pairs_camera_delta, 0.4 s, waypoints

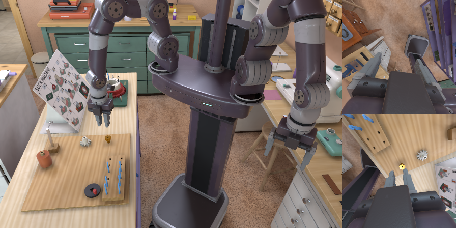R -294 39 1155, -4 77 63, -98 -14 11, 24. L 343 130 795, -3 79 62, -85 -34 40, 94. Base. Camera 1738, 3 -79 -62

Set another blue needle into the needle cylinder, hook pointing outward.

R: position x=+32 y=+123 z=-97 rotation rx=-0.4 ry=-11.6 rz=-9.7 | L: position x=+0 y=+0 z=+0 rotation rx=+0.0 ry=-0.1 rz=+0.1 | base forward=+0 left=+0 turn_left=+0.0
